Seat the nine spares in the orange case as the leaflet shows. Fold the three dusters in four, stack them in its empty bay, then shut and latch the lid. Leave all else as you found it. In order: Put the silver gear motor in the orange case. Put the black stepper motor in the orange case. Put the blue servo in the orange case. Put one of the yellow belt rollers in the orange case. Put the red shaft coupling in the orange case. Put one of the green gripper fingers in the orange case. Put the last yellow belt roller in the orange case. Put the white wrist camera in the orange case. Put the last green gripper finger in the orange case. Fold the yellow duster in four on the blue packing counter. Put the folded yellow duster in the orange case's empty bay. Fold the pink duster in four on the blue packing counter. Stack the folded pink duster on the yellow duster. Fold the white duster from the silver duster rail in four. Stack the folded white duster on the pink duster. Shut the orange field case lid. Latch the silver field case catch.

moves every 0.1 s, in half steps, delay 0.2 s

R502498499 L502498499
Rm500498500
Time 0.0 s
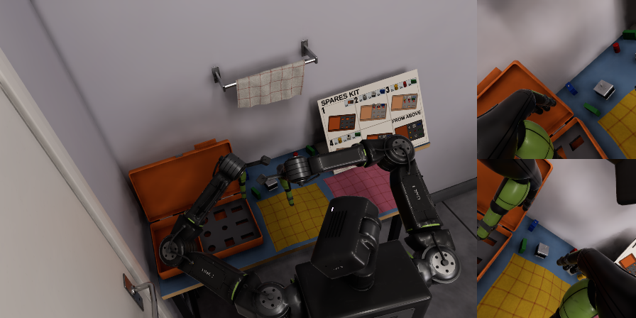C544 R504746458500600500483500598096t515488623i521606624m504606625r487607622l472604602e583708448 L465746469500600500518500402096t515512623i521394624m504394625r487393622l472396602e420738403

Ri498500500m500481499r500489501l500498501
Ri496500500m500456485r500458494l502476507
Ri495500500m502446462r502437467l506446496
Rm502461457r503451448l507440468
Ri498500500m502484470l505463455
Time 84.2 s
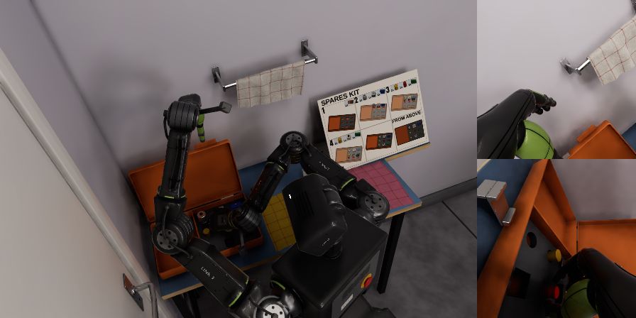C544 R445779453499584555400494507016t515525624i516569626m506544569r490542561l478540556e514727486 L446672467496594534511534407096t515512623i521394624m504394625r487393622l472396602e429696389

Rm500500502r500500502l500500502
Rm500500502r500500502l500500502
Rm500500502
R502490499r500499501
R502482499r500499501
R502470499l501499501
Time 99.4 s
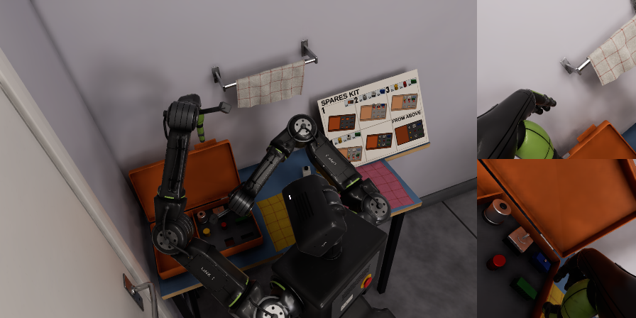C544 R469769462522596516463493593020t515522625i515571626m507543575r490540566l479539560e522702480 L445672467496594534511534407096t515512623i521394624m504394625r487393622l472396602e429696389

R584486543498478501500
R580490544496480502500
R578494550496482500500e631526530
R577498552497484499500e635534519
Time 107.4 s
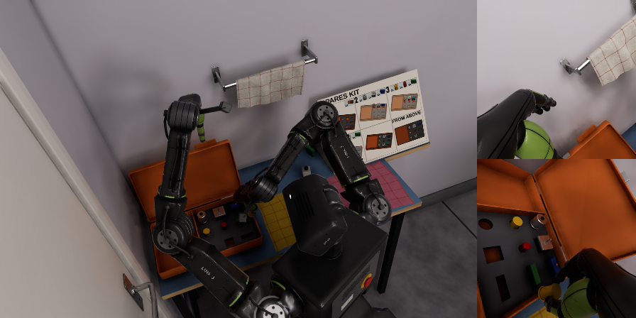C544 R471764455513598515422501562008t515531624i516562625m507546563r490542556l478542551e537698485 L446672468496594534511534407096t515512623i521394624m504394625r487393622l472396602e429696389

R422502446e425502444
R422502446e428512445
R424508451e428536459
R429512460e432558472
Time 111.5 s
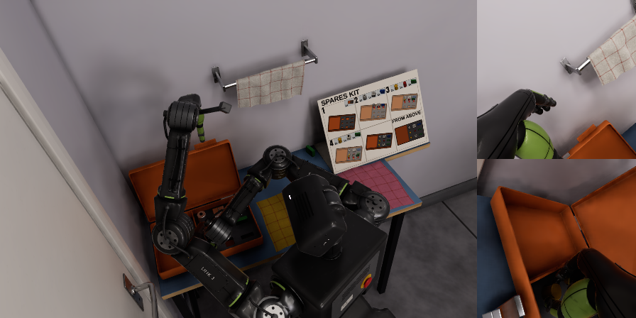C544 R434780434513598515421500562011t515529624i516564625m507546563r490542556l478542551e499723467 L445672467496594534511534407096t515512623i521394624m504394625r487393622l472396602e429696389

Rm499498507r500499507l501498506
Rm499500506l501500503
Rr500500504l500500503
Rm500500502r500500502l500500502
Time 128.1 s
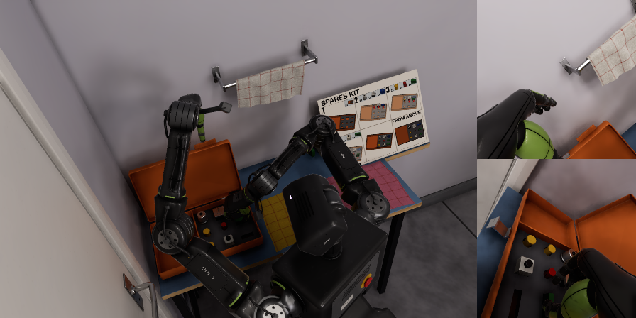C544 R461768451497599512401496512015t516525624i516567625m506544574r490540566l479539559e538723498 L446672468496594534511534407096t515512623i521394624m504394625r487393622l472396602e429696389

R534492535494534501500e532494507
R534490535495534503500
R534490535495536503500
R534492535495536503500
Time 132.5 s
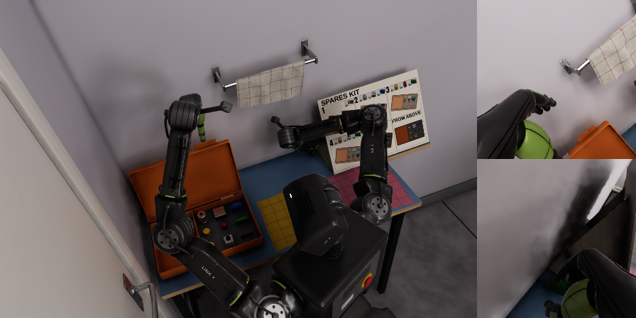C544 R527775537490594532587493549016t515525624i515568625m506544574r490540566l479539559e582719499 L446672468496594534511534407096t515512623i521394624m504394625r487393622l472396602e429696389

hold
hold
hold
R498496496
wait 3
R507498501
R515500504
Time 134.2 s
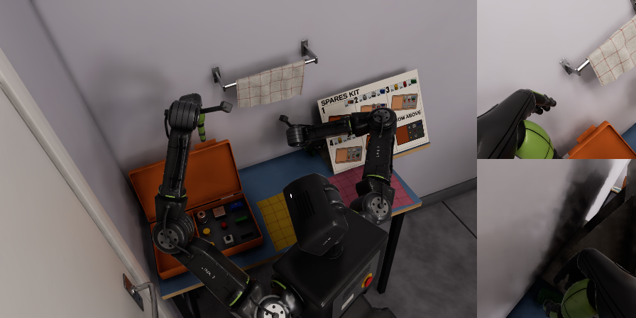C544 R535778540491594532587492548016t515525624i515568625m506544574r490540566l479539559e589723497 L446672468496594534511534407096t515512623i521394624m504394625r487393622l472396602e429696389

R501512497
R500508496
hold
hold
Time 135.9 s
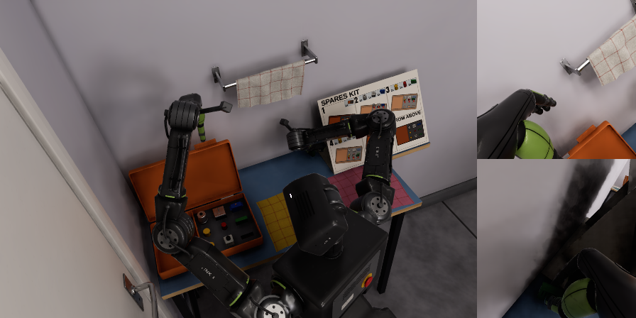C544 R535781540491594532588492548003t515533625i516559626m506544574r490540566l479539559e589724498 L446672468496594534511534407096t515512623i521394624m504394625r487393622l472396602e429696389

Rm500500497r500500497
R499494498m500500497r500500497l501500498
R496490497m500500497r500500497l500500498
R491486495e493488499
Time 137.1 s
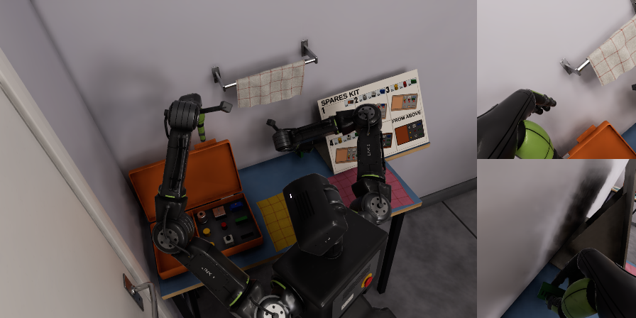C544 R523776535491594532587492548002t515534624i516558625m507544564r490541557l479541552e577718499 L446672468496594534511534407096t515512623i521394624m504394625r487393622l472396602e429696389

R457466423500474500500e477476493
R458470418500472500500r500502499e475478494
R457474421500470500500e472464487
R461482426498470501500e474456481
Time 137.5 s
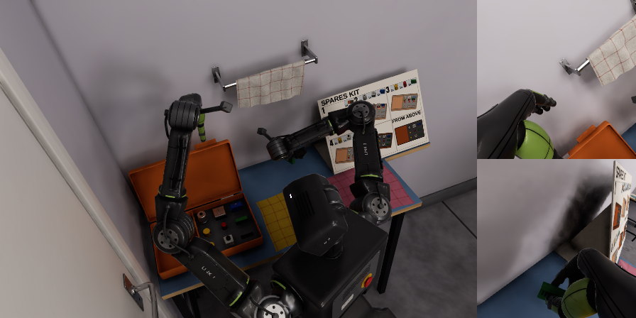C544 R511769519485594530577492563003t515534624i516559625m507545563r490542557l478542551e571713499 L446672468496594534511534407096t515512623i521394624m504394625r487393622l472396602e429696389

R464488428498468501500e477466484
R467492429500468500500e475480489
R466494432499466498500e472484491
R466496432497466499500
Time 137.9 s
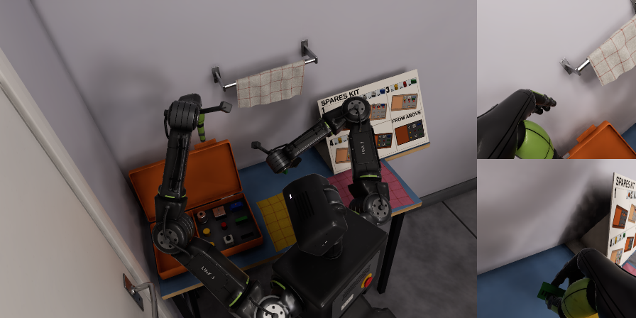C544 R503766503478594526561492579003t515534624i516559625m507545563r490543556l478542551e566706495 L446672468496594534511534407096t515512623i521394624m504394625r487393622l472396602e429696389

R465494430498468501500
R465494430500468500500
R465494430500466500500
R466494432500466500500e466482485
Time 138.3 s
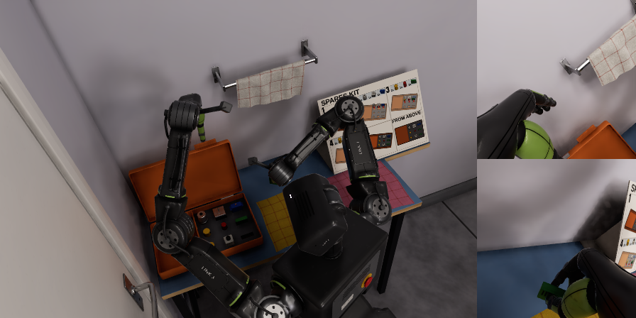C544 R495766488473594520540492591003t515534624i516559625m507545563r490543556l478542551e559703494 L446672468496594534511534407096t515512623i521394624m504394625r487393622l472396602e429696389

R466494432498468501500
R465494430498468501500
R465496430500466500500
R461496430500468500500
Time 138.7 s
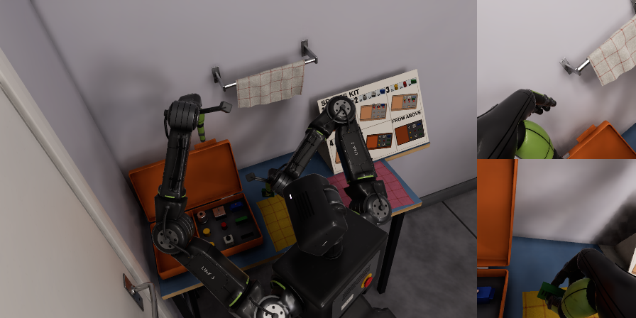C544 R487765473469594513517492598003t515534624i516559625m507545563r490543556l478542551e551699490 L446672468496594534511534407096t515512623i521394624m504394625r487393622l472396602e429696389

R455500428498468501500e449490475
R450504426498470501500e443492472
R447504423500470500500
R449510429500472500500e434514478
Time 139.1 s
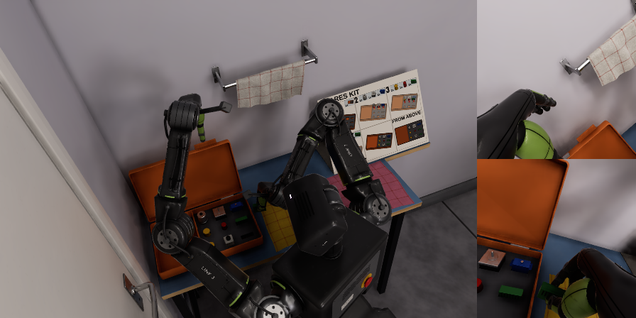C544 R478765458467594505493492599003t515534624i516559625m507545563r490543556l478542551e541697486 L446672468496594534511534407096t515512623i521394624m504394625r487393622l472396602e429696389

R455518442498480501500e440522484
R468526460498488501500
R484532479
R497530493
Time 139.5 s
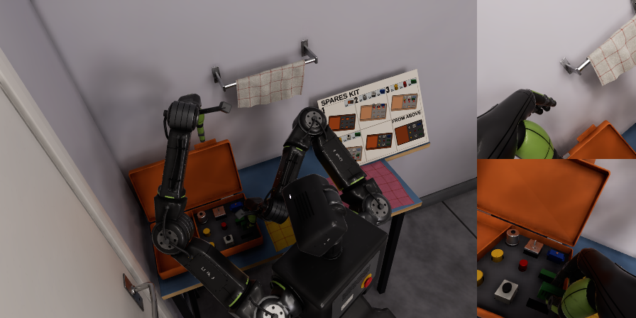C544 R467768444468595499476492597003t515534624i516559625m507545563r490543556l478542551e527699481 L446672467496594534511534407096t515512623i521394624m504394625r487393622l472396602e429696389

R502522499
R502512499
R502504499
hold
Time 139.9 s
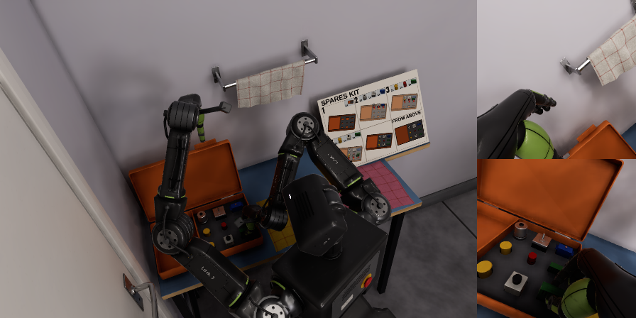C544 R466774443467595499475492596003t515534624i516559625m507545563r490543556l478542551e521702479 L446672468496594534511534407096t515512623i521394624m504394625r487393622l472396602e429696389

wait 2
R503498501
R504500500
R504500500
hold
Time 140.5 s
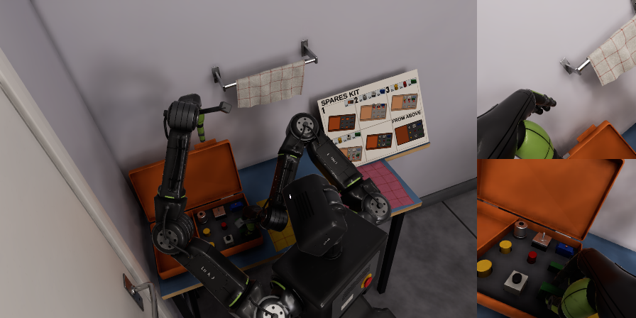C544 R466775443467594499475492596003t515534624i516559625m507545563r490543556l478542551e521703479 L446672467496594534511534407096t515512623i521394624m504394625r487393622l472396602e429696389

hold
R502498499501498502500
R504500500500496504500
R504502500
R504502500
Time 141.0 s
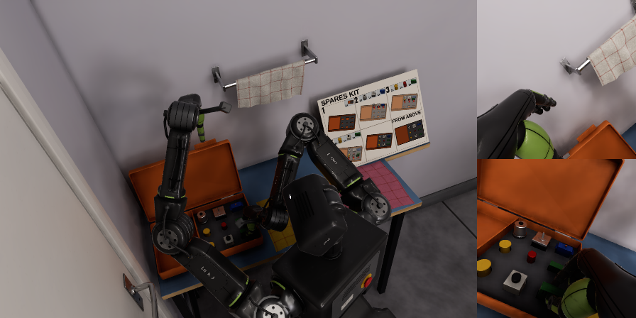C544 R466775443467594499474492596003t515534624i516559625m507545563r490543556l478542551e521703479 L446672467496594534511534407096t515512623i521394624m504394625r487393622l472396602e429696389

R502504499
R502508499t502510497
R502510499
R502512499
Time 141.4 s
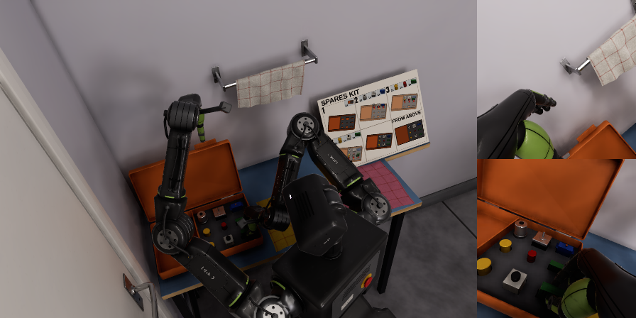C544 R467776443466594498473492596003t515534624i516559625m507545563r490543556l478542551e522703480 L446672468496594534511534407096t515512623i521394624m504394625r487393622l472396602e429696389

R504512498
R502508499
hold
hold
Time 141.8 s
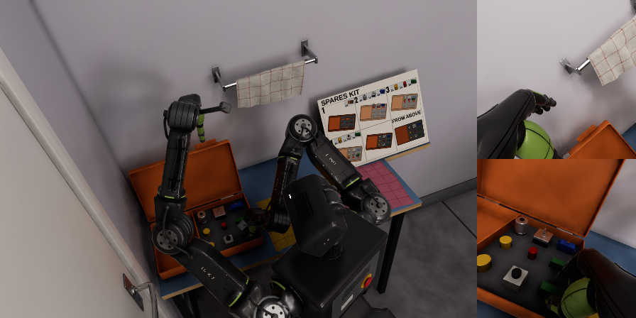C544 R467779443466594498473492596003t516534624i516559625m507545563r490543556l478542551e520705480 L445672467496594534511534407096t515512623i521394624m504394625r487393622l472396602e429696389

hold
Rt500505499i501496499
Rt501500500i500499500
Rt500498500i500502500
Rt500496500i499504500
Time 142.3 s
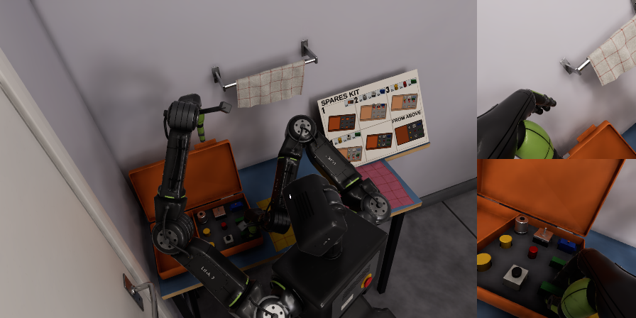C544 R467779443466594498473492596003t516534624i516559625m507545563r490543556l478542551e520705480 L446672467496594534511534407096t515512623i521394624m504394625r487393622l472396602e429696389

hold
Rt500497500m500500501r500499501l500500501
Ri500502500m500498504r500498503l500500503
Ri500502500m500497505r500497504l500499503
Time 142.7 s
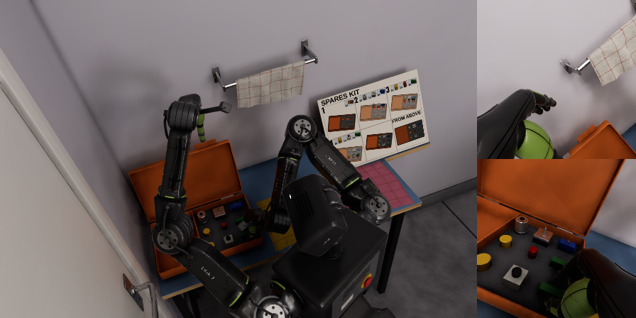C544 R467779443466594498473492596008t516531624i515563625m507545563r490543556l478542551e520705480 L446672467496594534511534407096t515512623i521394624m504394625r487393622l472396602e429696389

Rt499499500m500500505r500499506l501498505
Rm500500504
Rr500500502l500500503
Rt500499500m499500502r500500502l500500502
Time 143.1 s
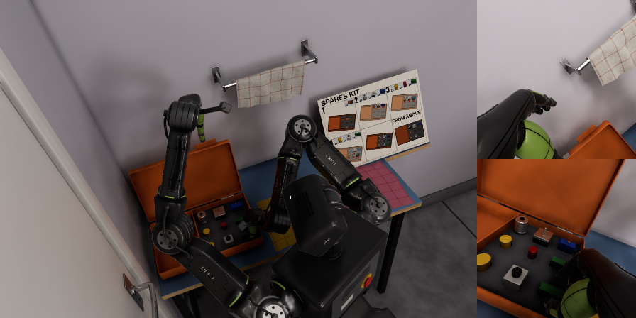C544 R467779443466594498473492596010t516529624i515565625m507543568r490540561l478540555e520705480 L446672467496594534511534407096t515512623i521394624m504394625r487393622l472396602e429696389

Rm499500502r500500502
R502492499m500500502r500500502
R502478499m500500502r500500502l501500501
R502460499m500500502
R502446499m500501502
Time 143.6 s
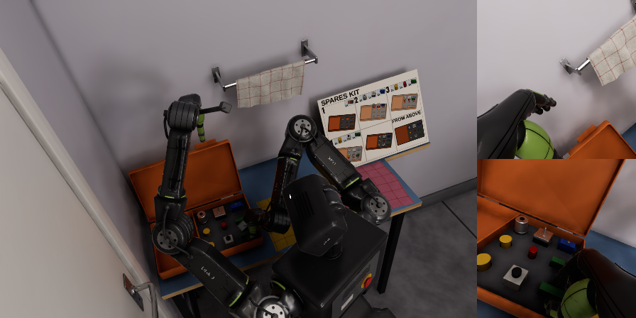C544 R467779443466594498473492596011t515528624i515566625m506543572r490541565l478540559e520705480 L446672468496594534511534407096t515512623i521394624m504394625r487393622l472396602e429696389

R502444499e530470497
R500454500e524474495
R502472499
R502488499
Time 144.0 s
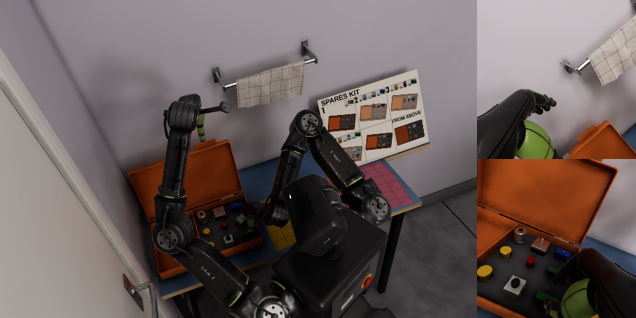C544 R467769443466594498473492596012t515528624i515566625m506543574r490541566l479540559e525700480 L446672467496594534511534407096t515512623i521394624m504394625r487393622l472396602e429696389

hold
hold
R502498499
B497498497
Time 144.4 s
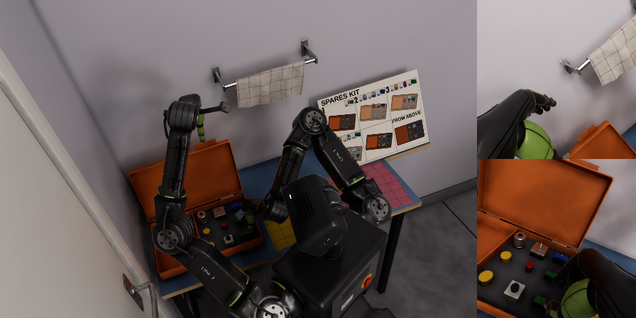C544 R467765443466594498473492596012t515528624i515566625m506544574r490541566l479540559e527698480 L446672468496594534511534407096t515512623i521394624m504394625r487393622l472396602e429696389

B490491488
B479481476
B469472464
B460466455
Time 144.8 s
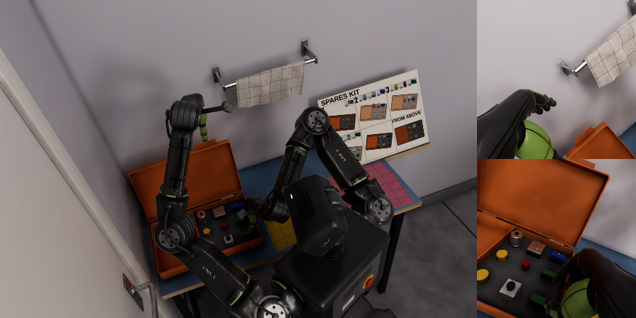C544 R471766444466594499475492597012t515528624i515566625m506544574r490541566l479540559e531698480 L449673469497594534509534406096t515512623i521394624m504394625r487393622l472396602e431696390

B455462449
B454461448
B456463450
B460467455
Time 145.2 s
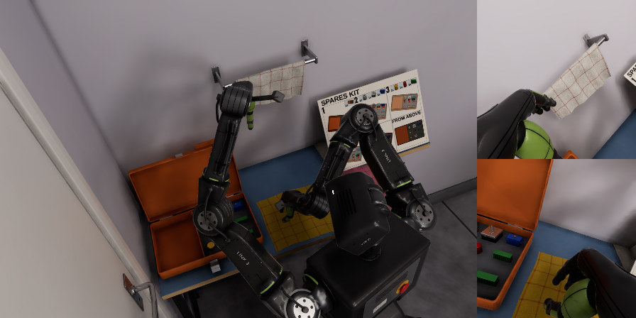C544 R504765448466594504489492599012t515528624i515566625m506544574r490541566l479540559e564698475 L488672475501594534496534406096t515512623i521394624m504394625r487393622l472396602e454695399

B468473463
B478481474
B489490487
hold
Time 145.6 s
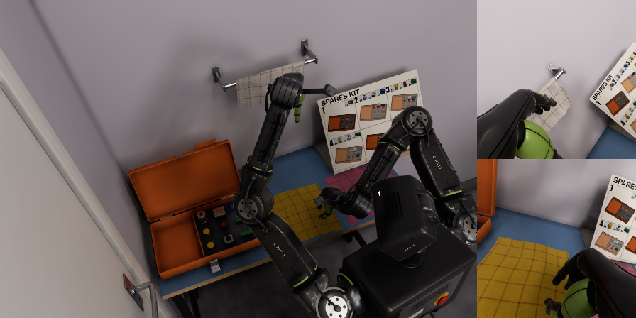C544 R531765447466594508500492600012t515528624i515566625m506544574r490541566l479540559e598698466 L518672476505594534485534407096t515512623i521394624m504394625r487393622l472396602e479696405

hold
hold
hold
hold
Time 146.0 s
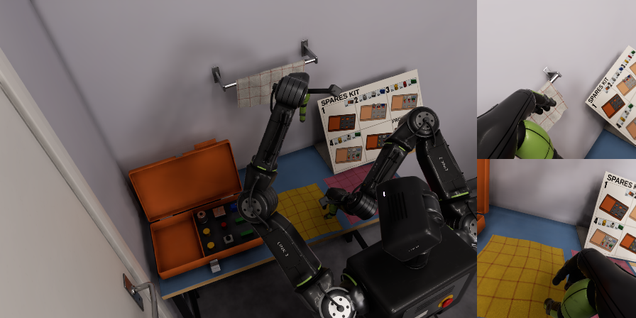C544 R535766447467594508502492600012t515528624i515566625m506544574r490541566l479540559e603698464 L521672476506594533484534407096t515512623i521394624m504394625r487393622l472396602e483696406

hold
hold
hold
Ri500501500 L501498497
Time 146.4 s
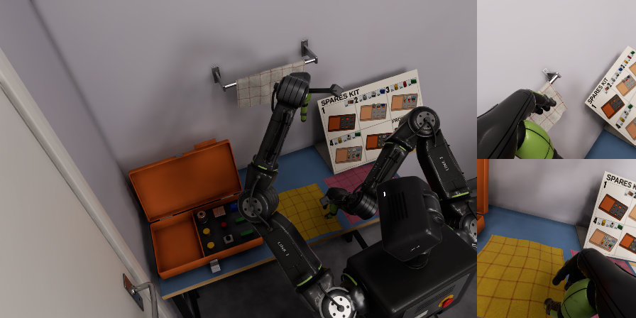C544 R535765446466594508502492600012t515528624i515566625m506544574r490541566l479540559e604698464 L522672476506594534483534407096t515512623i521394624m504394625r487393622l472396602e483696406

Rt500494502i500508502m499501505r500499502l500499500
Rt499481502i500520502m499506525r500496515l501497508
Rt500472501i501531500m498531545r498515544l500503530
Rt501471498i504529497m502554542r495551552l496530547
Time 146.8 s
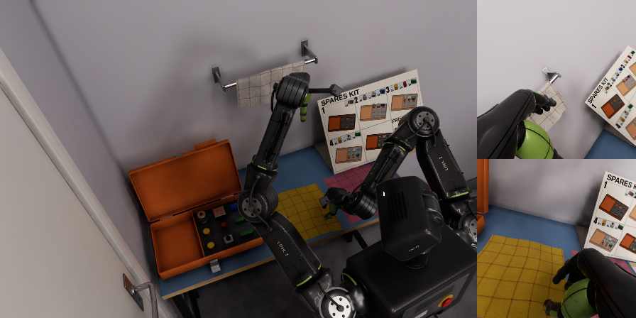C544 R535765447467594508502492600019t515524625i515571627m506544578r490540568l479539560e604698464 L522672476506594533483534407096t515512623i521394624m504394625r487393622l472396602e483696406

Rt501477497i502516497m499553523r498563535l491558535
Ri502507498m499532505r500548510l493559510
Ri502506498m498514499r501522499l498531496
Rr500509498l501512495
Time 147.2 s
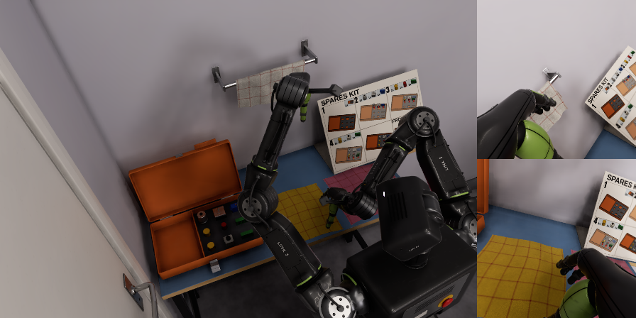C544 R535765447467594508502492600094t515490624i520600626m505598626r487592623l472581610e604698464 L522672476506594533483534407096t515512623i521394624m504394625r487393622l472396602e483696406

R502498499t500508501i501492500m499491500r500493499l501484504 L498502496t500492501i500507501m500508500r500508500l500506503
R502500504499498498500t500516501i500489500m500487500r500489500l501487505 L490516493498498501500t500489501i500512501m500512500r500512500l500509505
R502502508500494496500t499515501i500488500m500487500r500488500l500496502 L479534488496494500500t500486501i500514501m500512500r500512500
R501506513502492495500t499512500i500489500m500488500r500488500l500493500 L465554481493492499500t500488500i500511500m500512500r500512500l501506503
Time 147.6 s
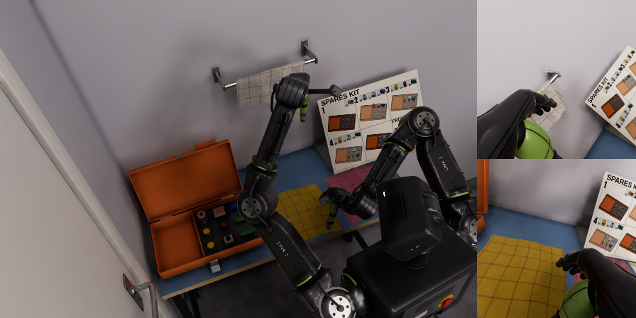C544 R535765447467594508502492600091t516493624i521598626m504600625r487600622l472591608e604698464 L522673476506594533483534407093t515507624i521400625m504399625r488398622l472399604e483696406

R500508515502490495500t500513500i500487500m500488500r500488500l500494500 L454566477493490499500t500488500i500511500m500512500r500512500l501509503
R501508517499488494500t500512500i500488500m500488500r500488500l500494500 L451572474491490500500t500488500i500510500m500512500r500512500l500511502
R501508517499490494500t500504500i500499500m500499500r500495500l500500501 L453572475491490500500t500498500i500499500m500501500r500505500
R502508519501490493500t500499500i500499500m500499500l500498500 L455572475491490500500t500494500i500502500m500501500r500505500l500506499
